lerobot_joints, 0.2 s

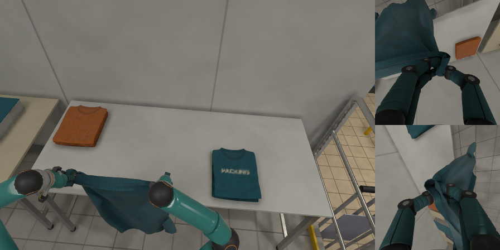R joints 151 74 -56 98 103 -113 -105, 454 -190 478, 56 7 -82, -81 22 -54, 0, tips 0 -4 142, 12 4 143, -12 6 144. L joints 157 72 -64 98 -77 113 133, 451 179 481, 57 -1 -82, 29 94 19, 0, tips 0 11 144, 12 -2 145, -12 -1 147. Torso joints 374. Base. Camera 6 -286 1332, 67 3 -74, 8 -100 4
{"right_j1.pos": 151.0, "right_j2.pos": 74.0, "right_j3.pos": -56.0, "right_j4.pos": 98.4, "right_j5.pos": 102.8, "right_j6.pos": -113.0, "right_j7.pos": -105.1, "right_grip.pos": 0, "right_thumb_x.pos": 0.0, "right_thumb_y.pos": -4.0, "right_thumb_z.pos": 141.6, "right_index_x.pos": 11.5, "right_index_y.pos": 4.3, "right_index_z.pos": 143.3, "right_middle_x.pos": -11.5, "right_middle_y.pos": 6.2, "right_middle_z.pos": 144.2, "left_j1.pos": 157.2, "left_j2.pos": 72.0, "left_j3.pos": -63.8, "left_j4.pos": 98.1, "left_j5.pos": -76.8, "left_j6.pos": 112.6, "left_j7.pos": 133.4, "left_grip.pos": 0, "left_thumb_x.pos": 0.0, "left_thumb_y.pos": 10.6, "left_thumb_z.pos": 144.1, "left_index_x.pos": 11.5, "left_index_y.pos": -2.2, "left_index_z.pos": 145.1, "left_middle_x.pos": -11.5, "left_middle_y.pos": -1.0, "left_middle_z.pos": 146.8, "t1.pos": 374.3, "forward.pos": 0.0, "left.pos": 0.0, "turn_left.pos": 0.0}

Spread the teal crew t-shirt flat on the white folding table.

{"right_j1.pos": 152.3, "right_j2.pos": 73.1, "right_j3.pos": -56.3, "right_j4.pos": 96.5, "right_j5.pos": 102.8, "right_j6.pos": -114.1, "right_j7.pos": -105.7, "right_grip.pos": 0, "right_thumb_x.pos": 0.0, "right_thumb_y.pos": 15.9, "right_thumb_z.pos": 128.7, "right_index_x.pos": 11.5, "right_index_y.pos": -10.8, "right_index_z.pos": 135.2, "right_middle_x.pos": -11.5, "right_middle_y.pos": -11.0, "right_middle_z.pos": 135.2, "left_j1.pos": 158.4, "left_j2.pos": 71.1, "left_j3.pos": -64.2, "left_j4.pos": 96.0, "left_j5.pos": -76.8, "left_j6.pos": 113.6, "left_j7.pos": 132.5, "left_grip.pos": 0, "left_thumb_x.pos": 0.0, "left_thumb_y.pos": -15.3, "left_thumb_z.pos": 128.6, "left_index_x.pos": 11.5, "left_index_y.pos": 17.6, "left_index_z.pos": 133.7, "left_middle_x.pos": -11.5, "left_middle_y.pos": 22.2, "left_middle_z.pos": 132.4, "t1.pos": 373.9, "forward.pos": -0.4, "left.pos": 0.0, "turn_left.pos": 0.0}
